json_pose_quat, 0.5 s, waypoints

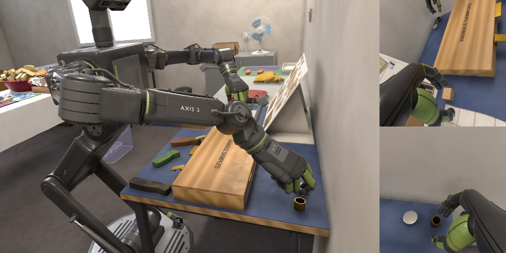R 648 -222 69, 11 33 -94, 94 -34 0, 40, tips 15 19 124, 24 74 125, 6 74 125, -10 40 66, -21 39 60. L 428 218 102, 2 2 -100, -63 77 0, 44, tips 15 -17 124, 24 -76 126, 6 -77 125, -10 -40 66, -21 -39 59. Base. Camera 634 -781 446, -35 86 -37, 93 35 -9
{"right": {"position": [0.648, -0.222, 0.069], "rotation": [0.103, -0.805, -0.567, -0.143], "gripper": 0.040, "thumb": [0.015, 0.019, 0.124], "index": [0.024, 0.074, 0.125], "middle": [0.006, 0.074, 0.125], "ring": [-0.010, 0.040, 0.066], "little": [-0.021, 0.039, 0.060]}, "left": {"position": [0.428, 0.218, 0.102], "rotation": [0.013, -0.337, 0.941, 0.003], "gripper": 0.044, "thumb": [0.015, -0.017, 0.124], "index": [0.024, -0.076, 0.126], "middle": [0.006, -0.077, 0.125], "ring": [-0.010, -0.040, 0.066], "little": [-0.021, -0.039, 0.059]}, "base": [0.000, 0.000, 0.000]}

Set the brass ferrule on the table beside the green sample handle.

{"right": {"position": [0.667, -0.221, 0.045], "index": [0.023, 0.074, 0.125]}, "left": {"rotation": [0.014, -0.334, 0.942, 0.002], "middle": [0.006, -0.075, 0.125], "ring": [-0.010, -0.041, 0.065]}}
